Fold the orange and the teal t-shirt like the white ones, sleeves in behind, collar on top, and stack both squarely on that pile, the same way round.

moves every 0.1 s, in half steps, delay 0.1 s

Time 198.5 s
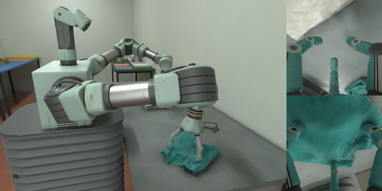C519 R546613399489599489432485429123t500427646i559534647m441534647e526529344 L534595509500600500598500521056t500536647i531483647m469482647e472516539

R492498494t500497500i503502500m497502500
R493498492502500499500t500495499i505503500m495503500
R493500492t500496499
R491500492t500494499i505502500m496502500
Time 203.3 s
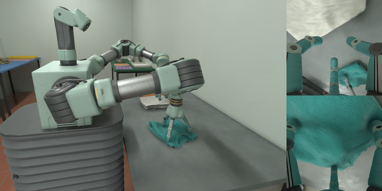C519 R539615442500600499556499417142t500418647i570541647m428541646e529529376 L530595518500600500597500523056t500536647i531483647m469482647e467519544

R487502584503450501500i499498501m503498501 L482496535
R488502581501450502500 L482496535
R490500579500450500500i499498501 L482496535e481516519
R490500575500452500500m502499501 L482496535502498499500e480522521
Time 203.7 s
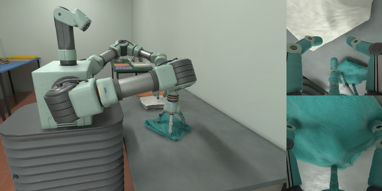C519 R538615456500600500577500436142t500418647i571541647m429540646e528530389 L527595524500600499597500524056t500536647i531483647m469482647e463519547

R488502569503452501500 L480496536
R489502564503454501500 L480496536
R491502557501454502500 L481494533500498500500
R491500551501454502500 L483494533
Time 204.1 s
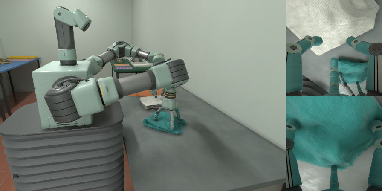C519 R536615467500600500591500459142t500418647i571541647m429540646e525532400 L525595531500600500597500525056t500536647i531483647m469482647e458522551

R492502547501454502500m503500502 L484496530
R492502540501456502500 L486496528500498500500
R493502536500458500500i500498500m503500501 L487496525
R493502530500458500500 L486496523
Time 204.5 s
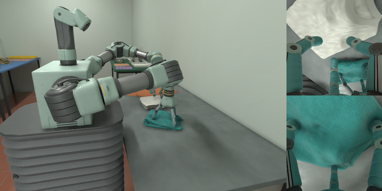C519 R536615475500600500599500483142t500418647i571541647m428541647e522534408 L522594536500600499597500526056t500536647i531483647m469482647e455522553

R493502525501458502500 L488496521
R493502519501460502500 L489496518501498502500e494510506
R495500516501460502500 L490496516e496512506
R494502513501462502500 L492496513e497514505
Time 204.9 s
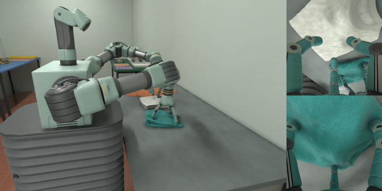C519 R535615479500600500600500505142t500418647i571540646m429541647e519535413 L520594540500600499596500527056t500536647i531483647m469482647e452523555

R495502512501462502500i500499501 L494496513502498499500
R494502508501468502500 L494496508
L495498504
hold
